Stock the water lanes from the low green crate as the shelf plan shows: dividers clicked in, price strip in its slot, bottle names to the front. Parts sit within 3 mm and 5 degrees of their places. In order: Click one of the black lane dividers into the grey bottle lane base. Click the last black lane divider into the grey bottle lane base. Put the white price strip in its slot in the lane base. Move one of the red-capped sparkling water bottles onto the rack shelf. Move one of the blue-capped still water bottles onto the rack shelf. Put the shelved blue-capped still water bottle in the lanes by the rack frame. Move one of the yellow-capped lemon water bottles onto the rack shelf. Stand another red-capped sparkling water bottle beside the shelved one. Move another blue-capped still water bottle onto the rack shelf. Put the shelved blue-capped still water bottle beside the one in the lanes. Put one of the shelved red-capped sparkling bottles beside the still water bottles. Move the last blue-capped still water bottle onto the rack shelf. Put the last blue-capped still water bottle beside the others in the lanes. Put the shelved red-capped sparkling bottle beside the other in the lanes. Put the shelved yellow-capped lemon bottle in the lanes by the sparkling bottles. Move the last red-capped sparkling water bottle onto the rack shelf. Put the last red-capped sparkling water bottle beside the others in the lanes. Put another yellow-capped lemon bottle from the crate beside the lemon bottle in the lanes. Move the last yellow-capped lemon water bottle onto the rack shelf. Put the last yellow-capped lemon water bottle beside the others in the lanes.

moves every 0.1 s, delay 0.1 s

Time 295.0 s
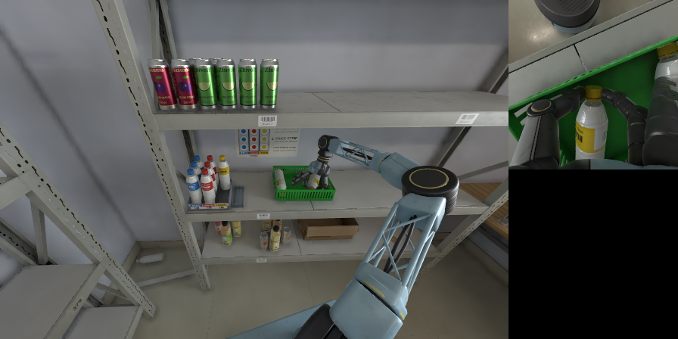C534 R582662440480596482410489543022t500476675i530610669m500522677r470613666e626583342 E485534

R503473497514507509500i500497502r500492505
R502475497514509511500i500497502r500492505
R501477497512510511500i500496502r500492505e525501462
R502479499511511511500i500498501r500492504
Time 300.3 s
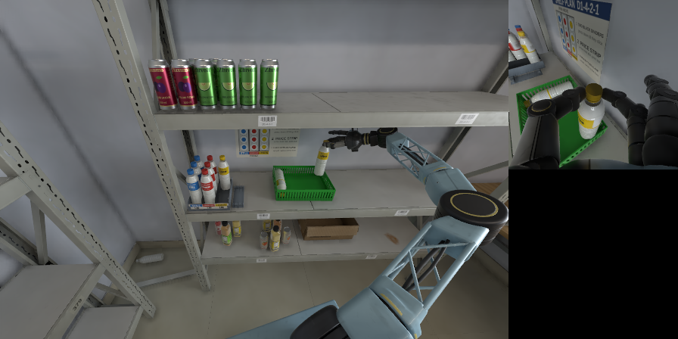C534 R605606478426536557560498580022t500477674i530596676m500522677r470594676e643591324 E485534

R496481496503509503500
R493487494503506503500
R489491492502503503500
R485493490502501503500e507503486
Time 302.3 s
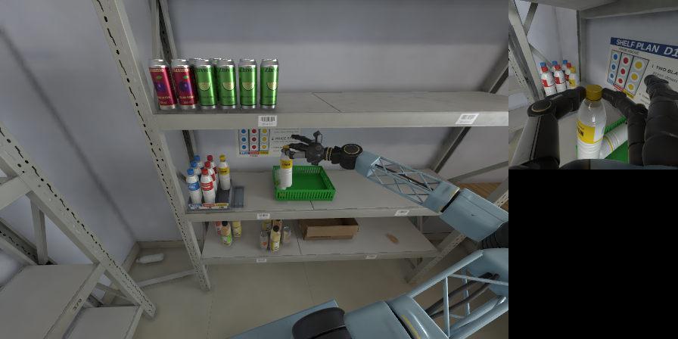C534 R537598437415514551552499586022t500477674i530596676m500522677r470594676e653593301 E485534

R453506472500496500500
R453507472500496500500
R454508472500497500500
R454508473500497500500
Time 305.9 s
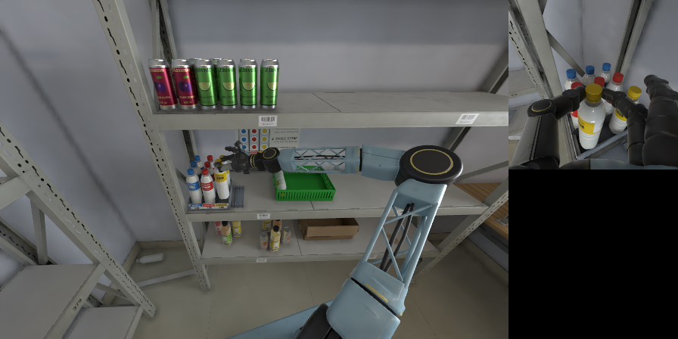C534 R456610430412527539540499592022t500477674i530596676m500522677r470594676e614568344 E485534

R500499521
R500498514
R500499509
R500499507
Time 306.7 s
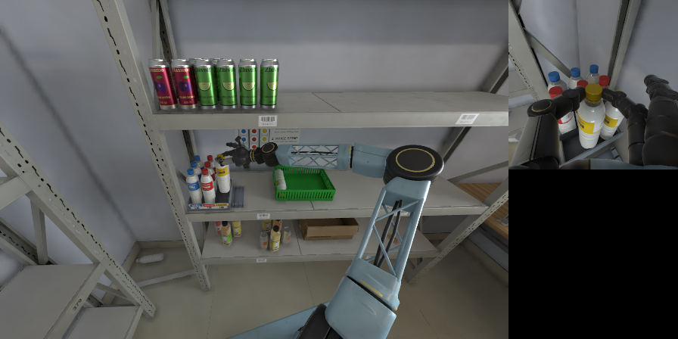C534 R456610441412527539540499592022t500477675i530596676m500522677r470594676e610570349 E485534

R501506501502500503500
R501514502503500506500
R501520503502499507500
R500518502502499506500
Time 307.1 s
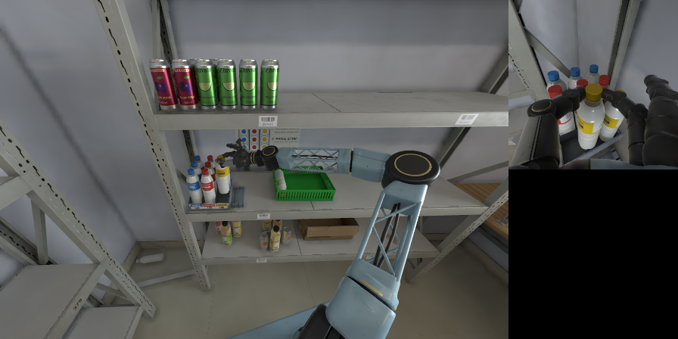C534 R456612441411524540540498591022t500477675i530596676m500522677r470594676e614578352 E485534

R499516500502500506500
R500514502503500507500
R501512502502500506500
R500510501
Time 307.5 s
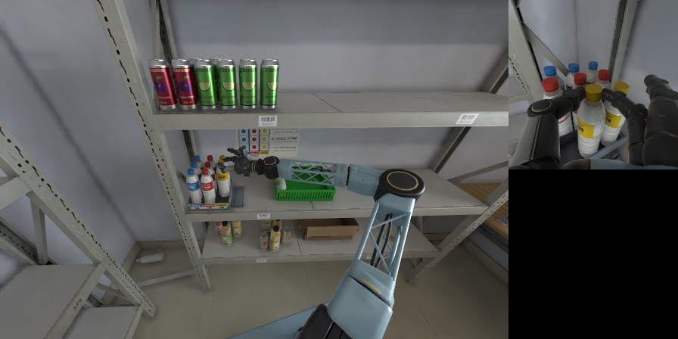C534 R456620442409513540540499592022t500477675i530596676m500522677r470594676e619599357 E485534

R500505499
hold
hold
hold
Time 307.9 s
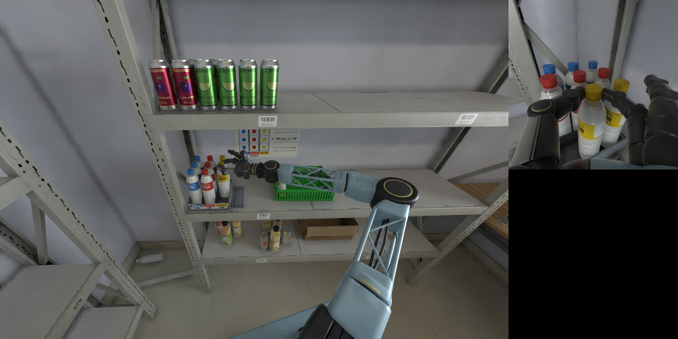C534 R456622443409510540540499592022t500477675i530596676m500522677r470594676e620606359 E485534

R500503499
R500503498500499500500t500520492m500465483
R500503498t500507498m500487496
Rt500499500m500500501
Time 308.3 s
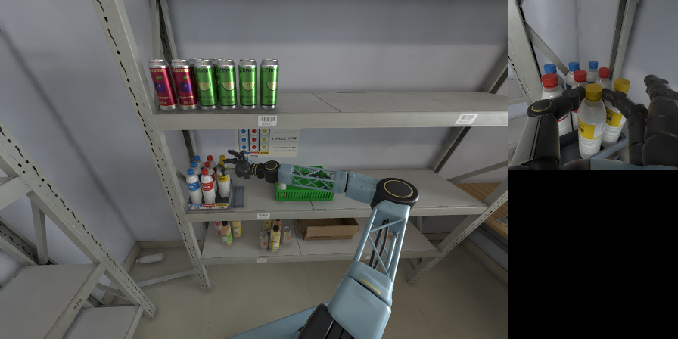C534 R456622442409510539540499592023t500476675i530596676m500522677r470594676e620606359 E485534

Rm500501500
hold
Rt500500499m500500499
Rt500497500i500504498m500502500r500504498
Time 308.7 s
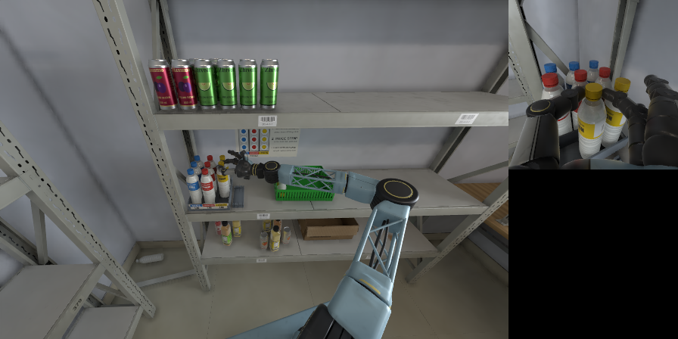C534 R457622442409510539539499592027t500474675i530596676m500525678r470594676e620607359 E485534

Rt500496500m500504500
Rt500495500
Rt500497500m500502500
Ri500511493m500501500r500511494
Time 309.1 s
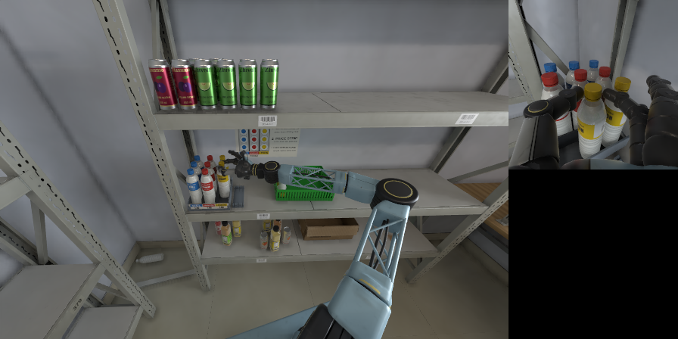C534 R456623442409510539539499592034t500470675i530600674m500528678r470597674e620607359 E485534

Ri500516490r500515492
Rt500499501i500516489m500501500r500520488
Ri500515489r500513491
Ri500510492r500511492
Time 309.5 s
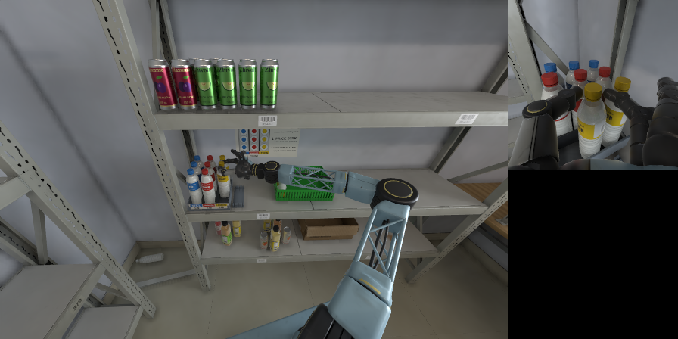C534 R456623442409510539539499592036t500469675i530615665m500529678r470614665e620607359 E485534

Ri500508494r500508494
R500500500
R500500501t500502500i500502498m500499500r500503497
Rt500505500m500496500r500501499
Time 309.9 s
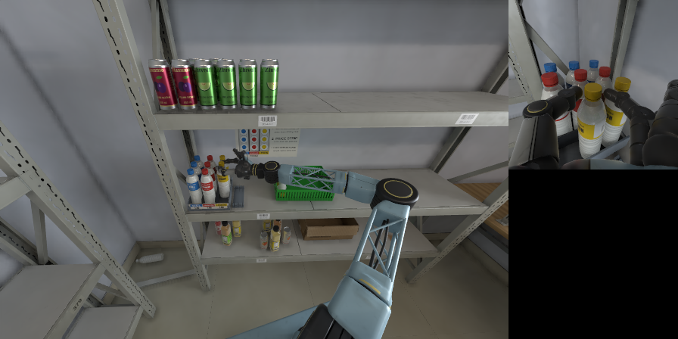C534 R456623442409510539539499592037t500469676i530624657m500529678r470624658e620607359 E485534

Rt500508500m500492500
Rt500511500m500489500
Rt500503499m500497499r500502498
Rt500511495i500495504m500484493r500499500
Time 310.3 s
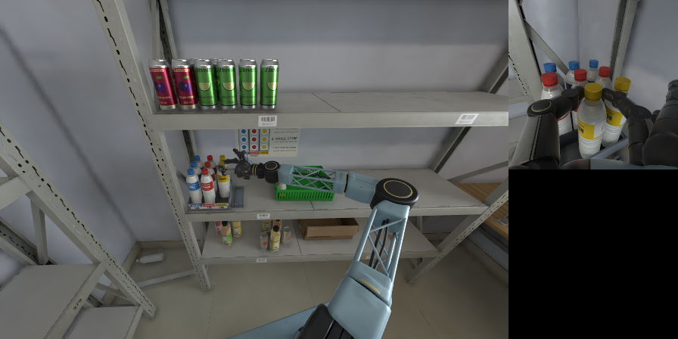C534 R456623442409510539539499592026t500474676i530624657m500524678r470623659e620607359 E485534

Rt500521490i500493506m500467483r500496503
Rt500528486i500493506m500459477r500493505
Rt500527487i500492506m500460478r500494505
R501497500t500528487i500492506m500458478r500496503
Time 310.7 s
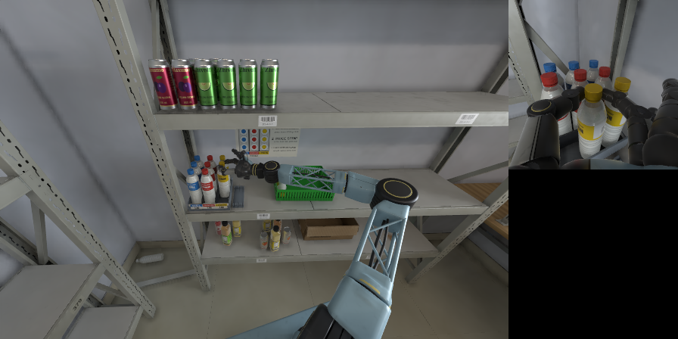C534 R456623442409510539539499592022t500476674i530618662m500522676r470613667e620607359 E485534

R501494500i500492506m500459479r500498501
R500493500i500492505r500499501
R499494500i500492505r500499500
R499497501i500492505
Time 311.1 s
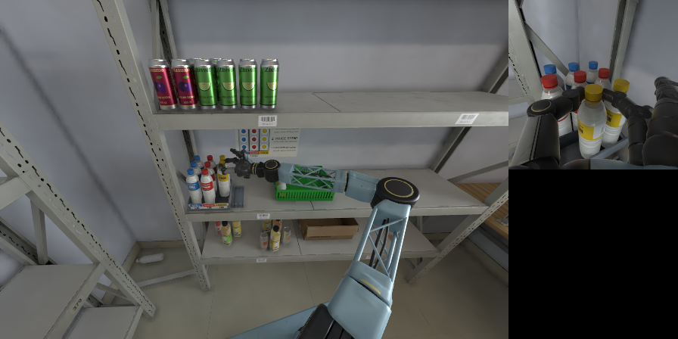C534 R456621442409510539539499592021t500477674i530608669m500522676r470606672e620606358 E485534

R499498501i500492505
Ri500492504
R498499500
R499503500
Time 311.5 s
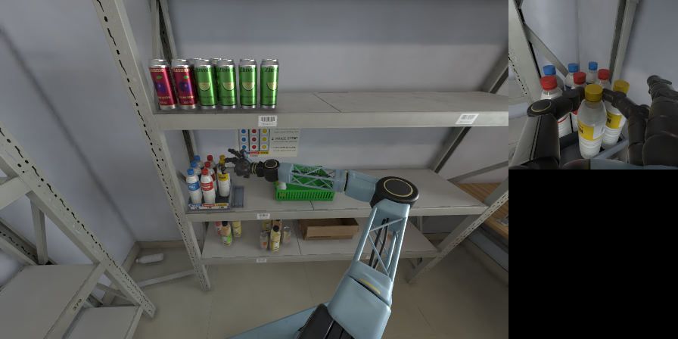C534 R456621443409510539539499592021t500477674i530600674m500522676r470602674e620605359 E485534

R499505500i500497501
R500504500
hold
hold
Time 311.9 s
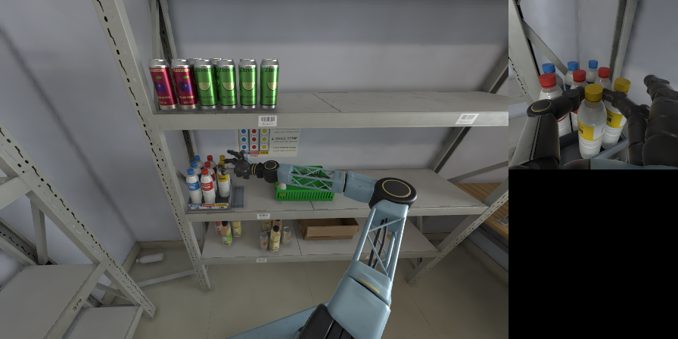C534 R456623443409510539539499592021t500477674i530595676m500522676r470602674e620607359 E485534

R501496500
R501493500
R501493499500499500500
R501496499500497500500
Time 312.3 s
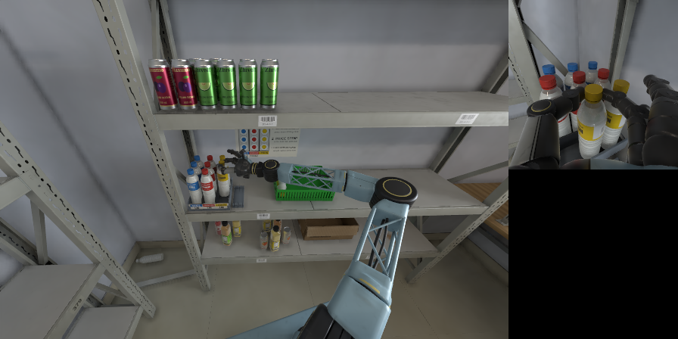C534 R456621443409510539539499592021t500477674i530595676m500522676r470602674e620606359 E485534

R501498499500497500500
R500498499500498500500
R500499499500497500500
R501500499500497500500
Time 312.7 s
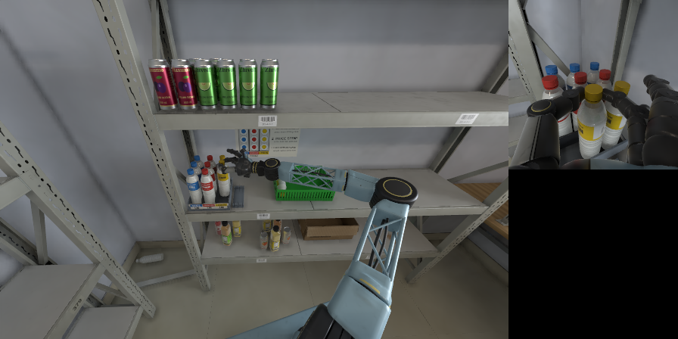C534 R456621443407511536536499593021t500477674i530595676m500522676r470602674e620606359 E485534

R501503500500498500500
R500505499
hold
R500501500
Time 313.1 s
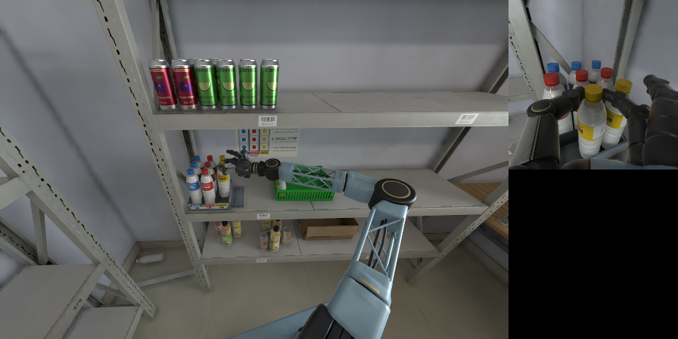C534 R456623443406511533534499594021t500477674i530595676m500522676r470602674e620608359 E485534

hold
hold
R498500500
R496501500t500521492m500468486r500505497
Rt500507498m500488497r500502499
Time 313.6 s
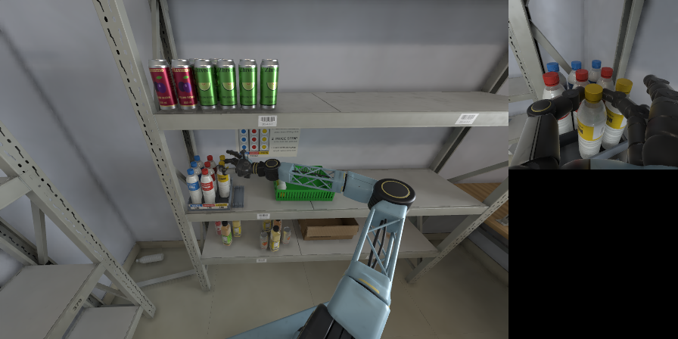C534 R456623443406511533533499594022t500477674i530595676m500522676r470602674e619608360 E485534

R499500500t500499500m500500501r500501500
Rm500501500
Rt500500499r500499501
Rt500500499m500500499r500499501
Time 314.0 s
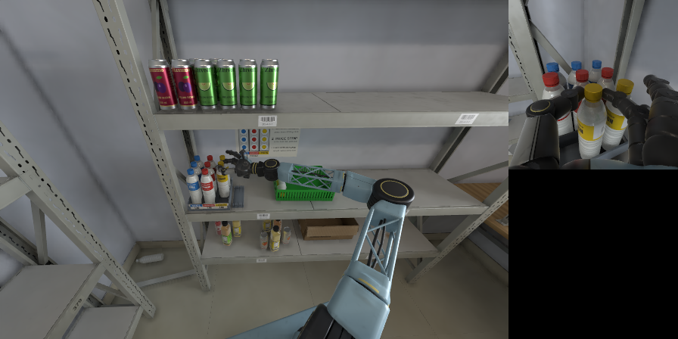C534 R455623443406511533534499594026t500474675i530595676m500524677r470603674e619608360 E485534

Rt500497500i500505497m500502500r500504498
Rt500496500m500503500
Ri500505498
Ri500508496r500507496
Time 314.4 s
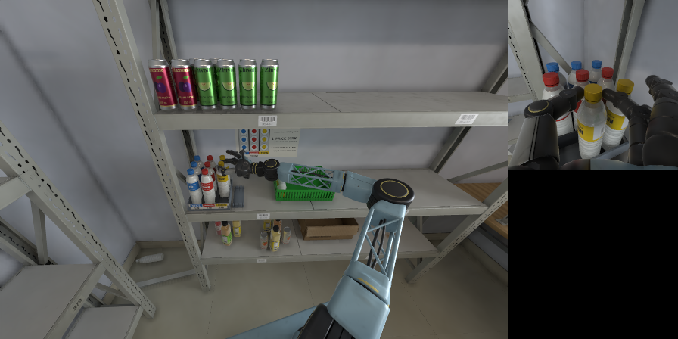C534 R455623443406511533534499594031t500472675i530599674m500526677r470604673e619608360 E485534

Rt500498501i500512493m500502501r500508495
Ri500516490m500502501r500513490
Ri500514490m500502501r500510493
Rt500499501i500511492r500510492
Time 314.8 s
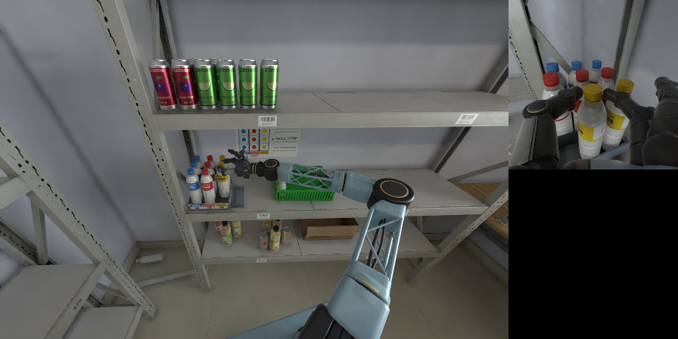C534 R455623443406511533534499594035t500469675i530613666m500528678r470613666e619608360 E485534

Ri500509493r500509493
R501497499i500506496m500501500
R504482499i500504497r500504496
R508467498501499500500
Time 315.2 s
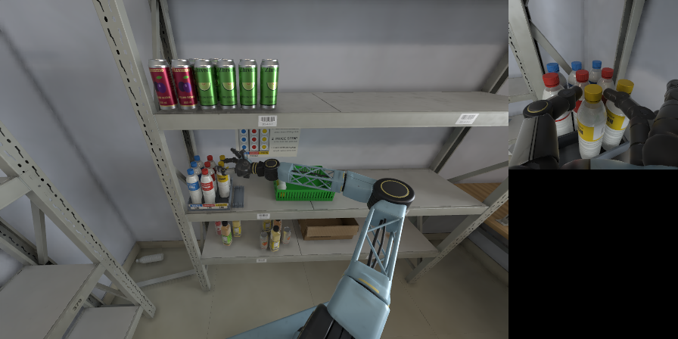C534 R455622442406511533534499594037t500468676i530624658m500529678r470623659e619608360 E485534

R517467497503497498500r500503497
R525480498507494496500i500502498
R532496499510491494500
R534507500512488493500
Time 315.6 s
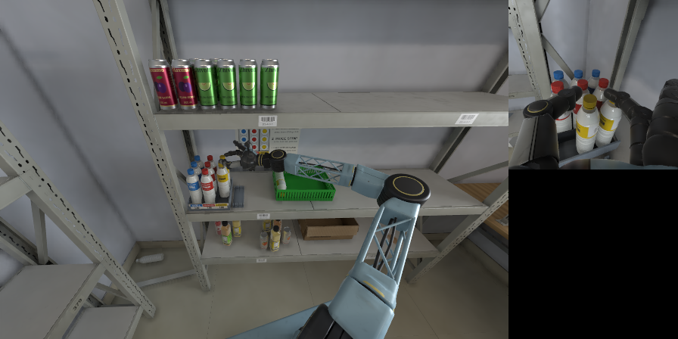C534 R463611442405512529528492596038t500468676i530622660m500529678r470622660e622599355 E485534

R534513500513488492500r500504496
R534513500513488492500
R533513499512488492500
R532512499512487492500
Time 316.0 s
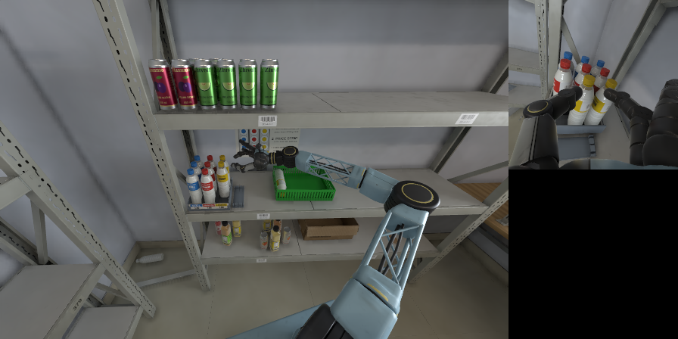C534 R477616441403519516511472595038t500469676i530622659m500529678r470622659e628603350 E485534

R531512500512487492500
R531512500513488492500
R530512500513488492500
R529511499512488492500
